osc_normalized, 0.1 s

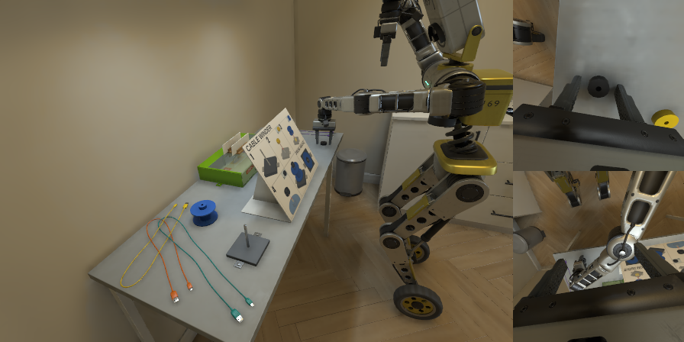R 276 46 430, 0 0 -100, 0 100 0, 110. L 504 -109 18, 0 0 -100, 100 0 0, 56. Base. Camera 322 1155 575, 37 -79 -49, -92 -38 -10

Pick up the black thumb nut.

[0.000, 0.000, 0.000, 0.000, 0.000, 0.000, -1.00, 0.000, 0.000, 0.000, 0.000, 0.000, 0.000, -0.01, 0.000, 0.000, 0.000]
